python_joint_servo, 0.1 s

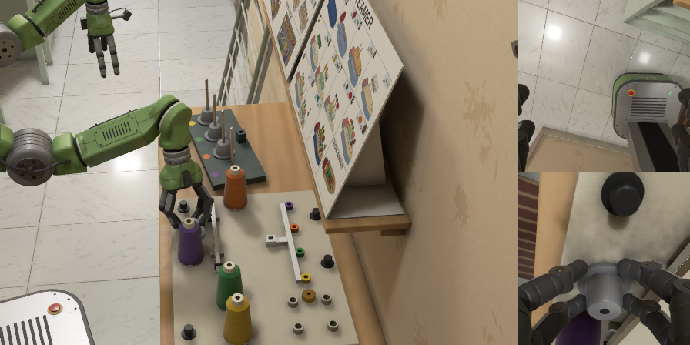R joints 8 -23 70 61 29 -129 29, 466 -329 34, 3 -30 -95, 100 8 0, 25, tips 18 -21 146, 18 20 146, -18 24 146, -18 -23 146. L joints 18 -33 96 54 70 -159 142, 427 309 127, 0 0 -100, 0 -100 0, 126, tips 18 74 147, 18 -74 147, -18 -74 147, -18 74 147. Torso joints 732. Base. Camera 123 -1537 1144, 31 73 -61, 92 -38 1
right.servo_j([0.145, -0.409, 1.224, 1.066, 0.500, -2.253, 0.505])
right.gripper.move(0.025)
right.move_thumb(0.018, -0.021, 0.146)
right.move_index(0.018, 0.020, 0.146)
right.move_middle(-0.018, 0.024, 0.146)
right.move_ring(-0.018, -0.023, 0.146)
left.servo_j([0.312, -0.581, 1.681, 0.938, 1.217, -2.777, 2.475])
left.gripper.move(0.126)
left.move_thumb(0.018, 0.074, 0.147)
left.move_index(0.018, -0.074, 0.147)
left.move_middle(-0.018, -0.074, 0.147)
left.move_ring(-0.018, 0.074, 0.147)
torso.move(0.732)
base.move(0.000, 0.000, 0.000)

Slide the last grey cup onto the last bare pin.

right.gripper.move(0.010)
right.move_thumb(0.018, -0.011, 0.143)
right.move_index(0.018, 0.006, 0.141)
right.move_middle(-0.018, 0.007, 0.141)
right.move_ring(-0.018, -0.007, 0.141)
